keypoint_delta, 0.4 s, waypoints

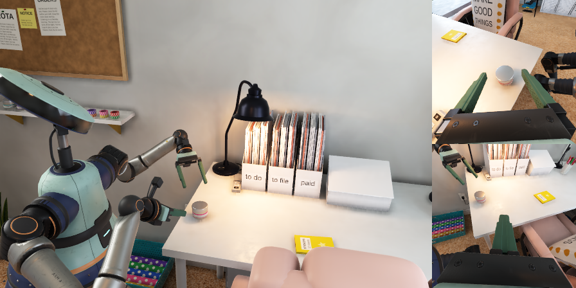R -110 678 1013, 51 53 68, 80 -1 -60, 0. L -88 766 1364, 31 58 -75, -93 1 -37, 80. Camera 892, 0 40 92, 100 0 0

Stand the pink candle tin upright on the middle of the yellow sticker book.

R500537500 L500536500
